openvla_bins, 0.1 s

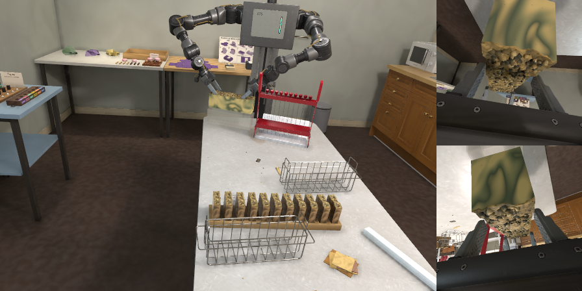R -8 -347 1917, 58 80 17, 31 -41 86, 78. L 168 -310 1871, -68 54 50, -31 41 -86, 78. Base. Camera 750, 7 -89 -44

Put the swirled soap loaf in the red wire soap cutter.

127 129 126 128 121 125 152 128 127 129 129 121 126 154 128 128 128
